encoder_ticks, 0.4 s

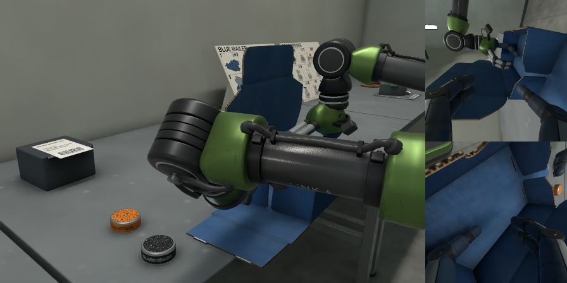R joints -10 9 91 -4 -103 -53, 547 -80 44, 26 51 -82, 38 73 57, 50, tips 0 -34 145, 12 33 146, -12 33 147. L joints 12 6 84 46 -89 -90, 539 96 115, 21 -97 -7, -1 7 -100, 70, tips 0 44 145, 12 -43 147, -12 -43 147. Torso joints 628. Base. Camera 238 573 317, 61 -73 -30, -77 -64 1
1931,2150,3086,2002,873,1447,50,0,-34,145,12,33,146,-12,33,147,2185,2115,3002,2573,1032,1022,70,0,44,145,12,-43,147,-12,-43,147,628,0,0,2048

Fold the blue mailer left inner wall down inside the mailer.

1928,2152,3046,1994,906,1452,51,0,-36,146,12,33,146,-12,33,147,2185,2118,2998,2573,1032,1022,70,0,44,145,12,-43,147,-12,-43,147,628,0,0,2048
